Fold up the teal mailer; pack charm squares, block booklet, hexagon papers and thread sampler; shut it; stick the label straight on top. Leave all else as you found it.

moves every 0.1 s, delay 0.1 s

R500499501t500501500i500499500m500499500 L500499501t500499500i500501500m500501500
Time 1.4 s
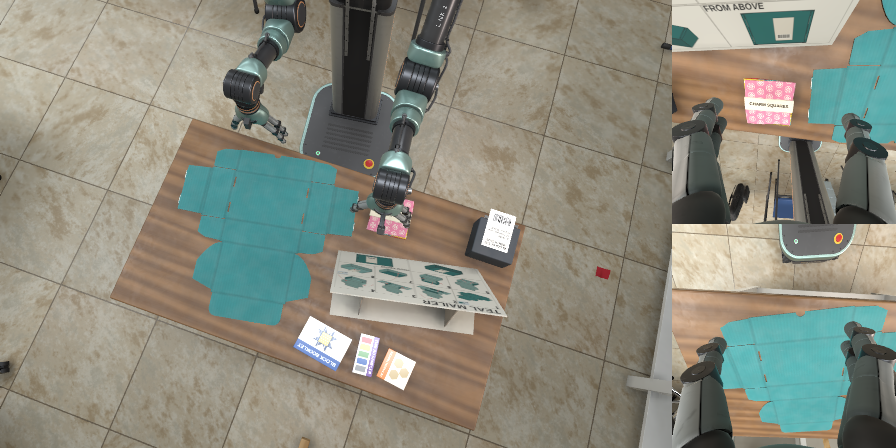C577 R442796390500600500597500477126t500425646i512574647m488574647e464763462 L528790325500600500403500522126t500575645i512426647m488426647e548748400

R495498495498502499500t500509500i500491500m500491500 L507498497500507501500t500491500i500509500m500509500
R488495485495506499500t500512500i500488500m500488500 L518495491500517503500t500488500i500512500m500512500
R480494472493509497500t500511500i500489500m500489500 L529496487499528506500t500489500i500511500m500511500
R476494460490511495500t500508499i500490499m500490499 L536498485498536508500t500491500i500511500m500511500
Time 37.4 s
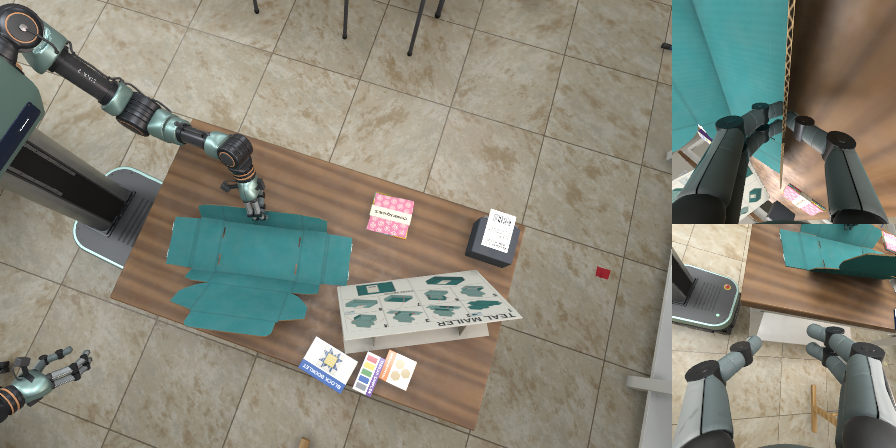C577 R335791235540573555592467477049t500466646i512533646m488533646e240749238 L442820334517586451511547587000t500508644i512494646m488494646e361782396

L467499496502491513500
L461499494499489515500
L461499495496489516500
L459500496492488518500
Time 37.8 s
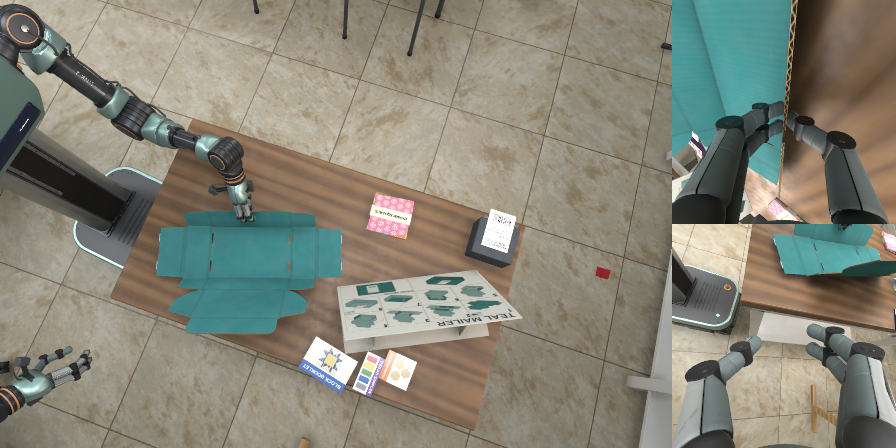C577 R334791235540573555592467477049t500466646i512533646m488533646e240749238 L429820332508588453492547588000t500508644i512495646m488494646e353786394

L461501497489487519500
L463501496487486519500
L464501496485485518500
L466501496483484517500
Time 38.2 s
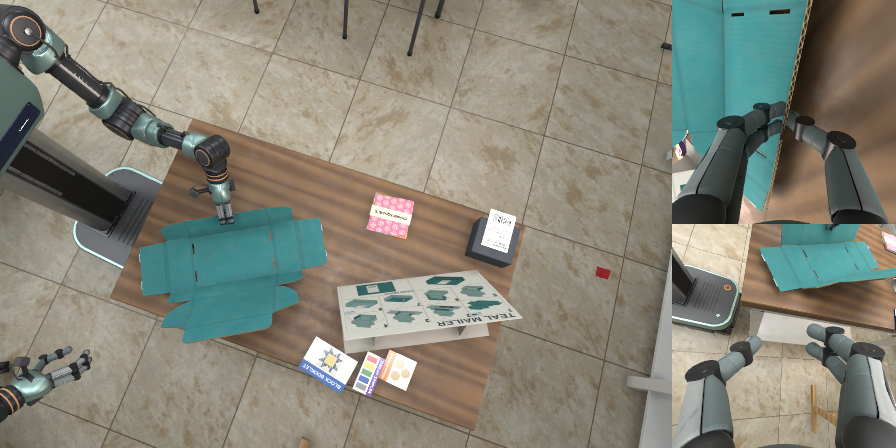C577 R335791235540573555592467477049t500466646i512533646m488533646e240749238 L413820330497580440462555575000t500508644i512496645m488493646e343793400

L469501496483483517500i500519489m500527485
L472501496482482516500
L474502497482481514500m500530483
L478502497482480513500
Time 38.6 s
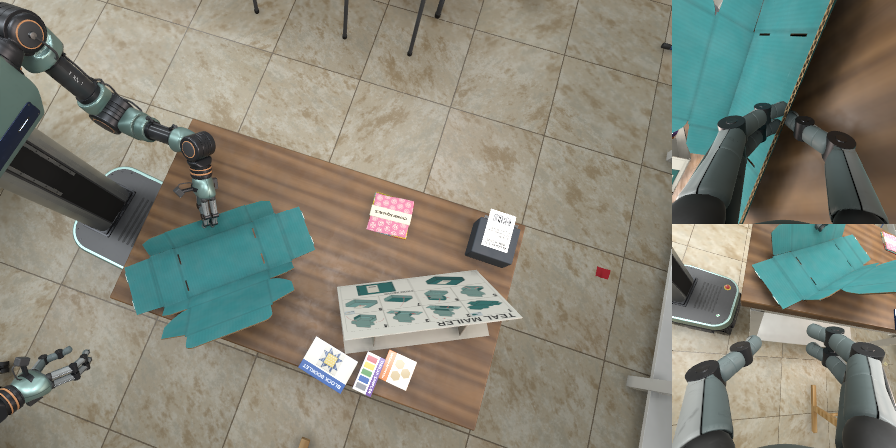C577 R334791235540573555592467477049t500466646i512533646m488533646e240750239 L400820327499562422435559548000t500508644i512497645m488490647e327798408

L480501497483479513500
L483501497485478514500t500473483m500534481
L487501497488479515500
L491501498491483513500i500517489m500537478
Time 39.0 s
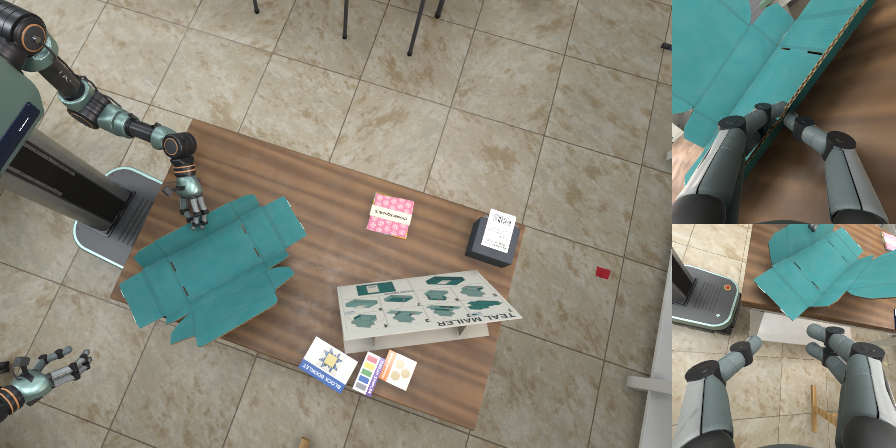C577 R334791235540573555592467477049t500466646i512533646m488533646e240750239 L392820326515545412416552512000t500507644i512497645m488487649e310799410

L495501500494487510500
L499500501497493506500
L500500500499499506500
L503500500503506512500
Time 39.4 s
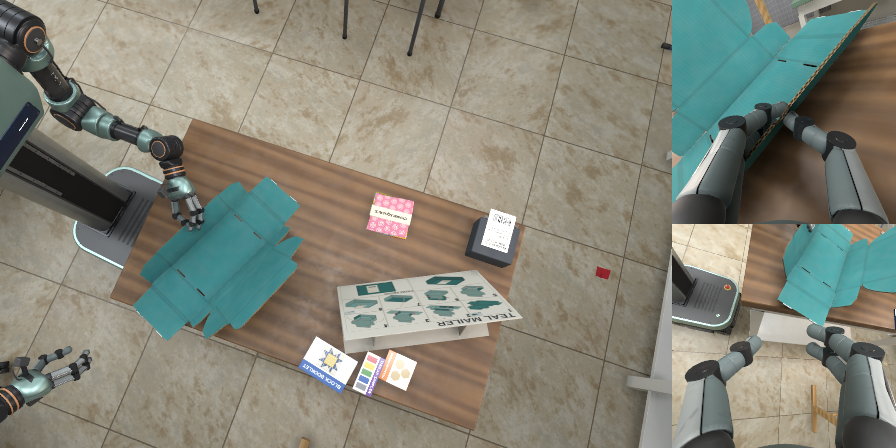C577 R334791235540573555592467477049t500466646i512533646m488533646e240750239 L391820325524542412410543496000t500507644i512497645m488487648e305799409

L505500500506512519500
L506499500507514522500
L506499500507514523500
L505499500507513522500
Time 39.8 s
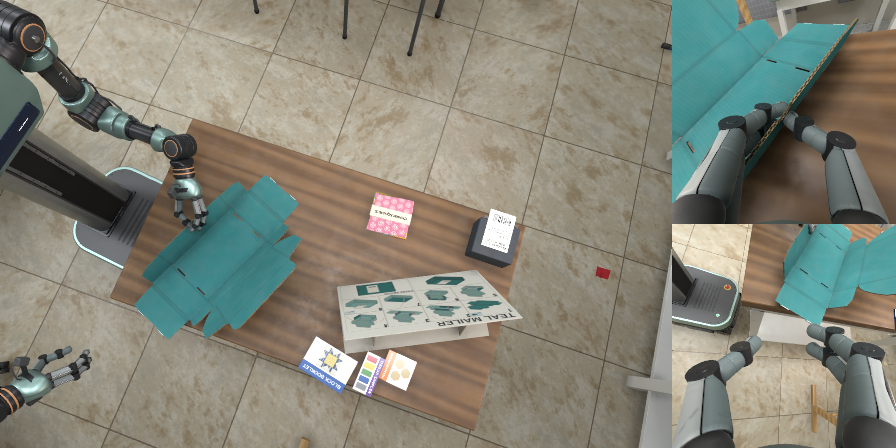C577 R335791235540573555592467477049t500466646i512533646m488533646e240750239 L392820324498553415403520515000t500507644i512497645m488488648e325799407

L504500501506512520500
L502506502503507513500
L500510501
L499508502
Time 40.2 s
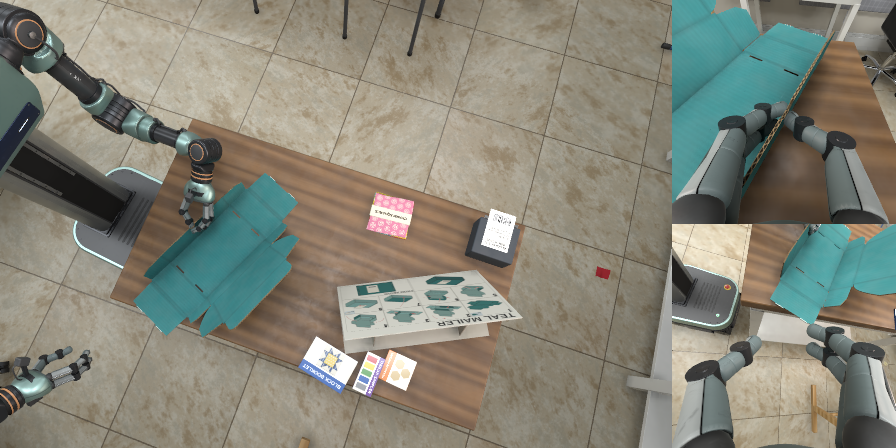C577 R335791235540573555592467477049t500466646i512533646m488533646e240749239 L393821324474557422405498530000t500507644i512497645m488490647e337796404

L498508502
Lt500474484i500517490
hold
hold
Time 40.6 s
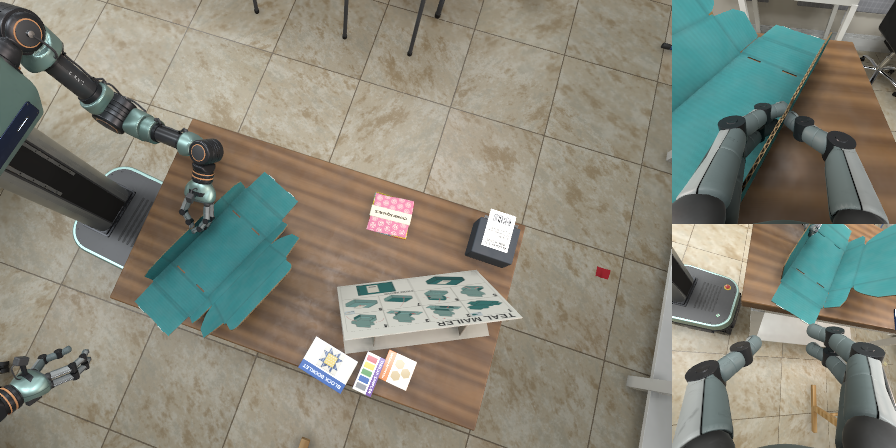C577 R334791235540573555592467477049t500466646i512533646m488533646e240750239 L393821324474557422405498530000t500507644i512497645m488490647e337796404

Lt500472482i500519488m500529485
L499507501500501499500
L499503501499507491500
L499499501497511484500
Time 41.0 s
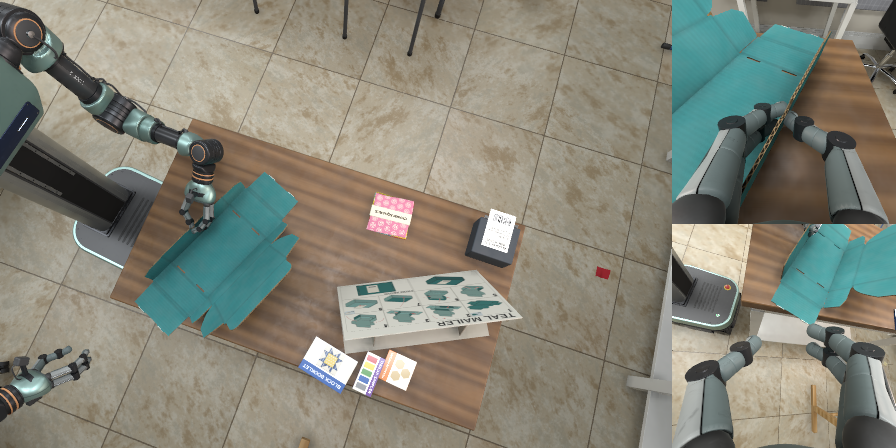C577 R334791235540573555592467477049t500466646i512533646m488533646e240750239 L393821324474558423406504535000t500507643i512496645m488490647e337796404

L498497500496509481500
L497496500496501481500i500522487m500527486
L495496501494489483500
L495497502493480488500
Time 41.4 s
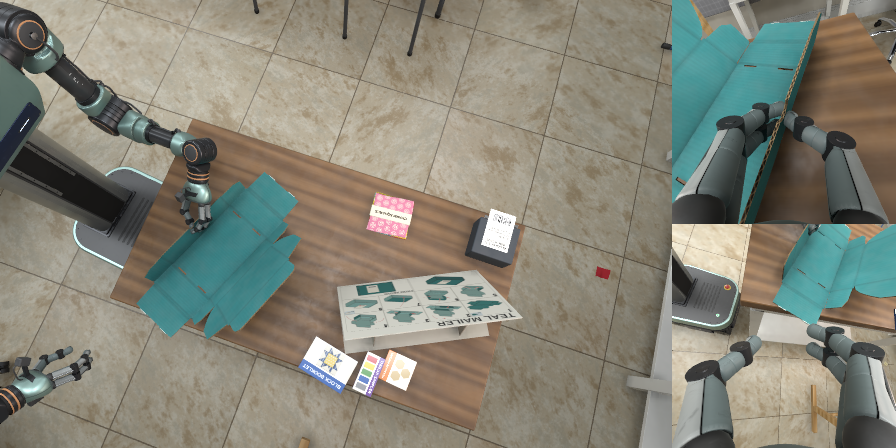C577 R335791235540573555592467477049t500466646i512533646m488533646e240749238 L393820324489559420411530535000t500507643i512495645m488492647e328798405

L496499501493477495500
L499500501494479501500
L501500500494484505500
L501500500494489505500
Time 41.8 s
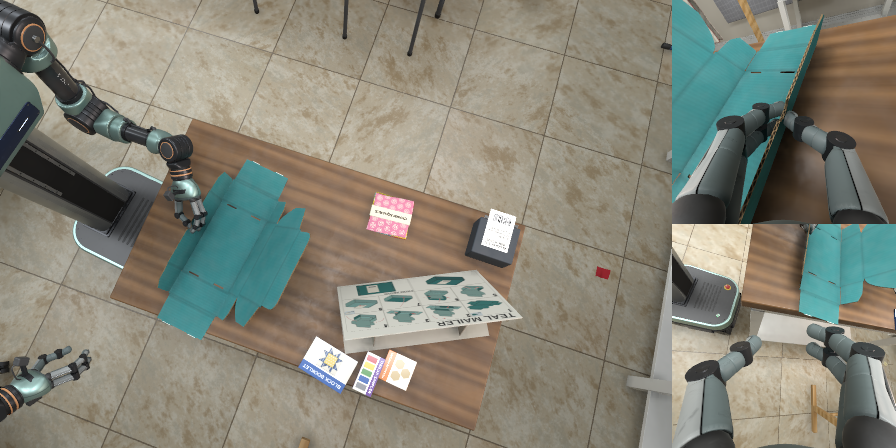C577 R334791235540573555592467477049t500466646i512533646m488533646e240750239 L393820324513552415406533505000t500507644i512495646m488492647e313799406

L500500501496494503500
L499499501499500503500
L500499501503508509500
L503500500506514516500
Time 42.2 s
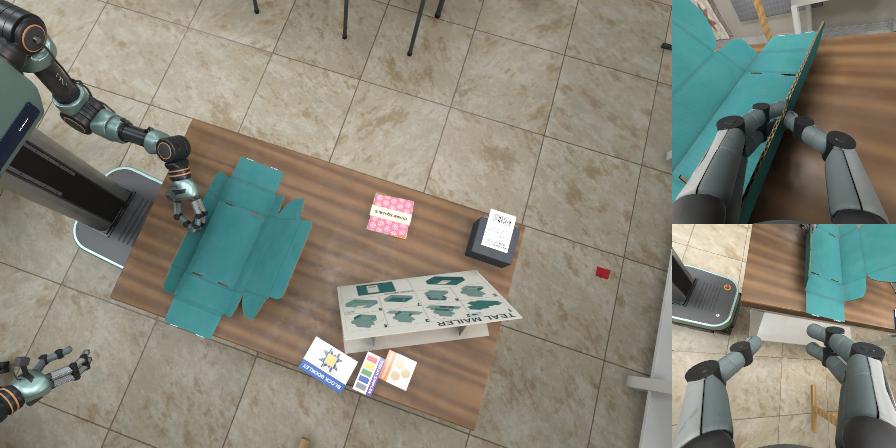C577 R334791235540573555592467477049t500466646i512533646m488533646e240750239 L392820324509552415403525505000t500507644i512495646m488492647e315799406

L504499501507516519500
L503500501506516518500
L502503501504512514500
L500505501503507509500
